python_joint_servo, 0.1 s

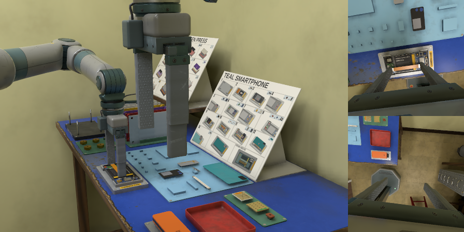R joints -11 124 35 127 -51 86 -131, 389 -349 1119, 0 0 -100, 0 -100 0, 128. L joints 94 54 -103 134 85 -81 84, 441 245 840, 0 0 -100, 7 -100 0, 98. Torso joints 626. Base. Camera 220 -871 1285, 33 91 -25, 94 -35 -2
right.servo_j([-0.190, 2.157, 0.605, 2.211, -0.898, 1.492, -2.291])
right.gripper.move(0.128)
left.servo_j([1.638, 0.942, -1.793, 2.337, 1.476, -1.421, 1.474])
left.gripper.move(0.098)
torso.move(0.626)
base.move(0.000, 0.000, 0.000)

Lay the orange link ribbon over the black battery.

left.servo_j([1.625, 0.945, -1.800, 2.340, 1.463, -1.418, 1.474])
left.gripper.move(0.095)
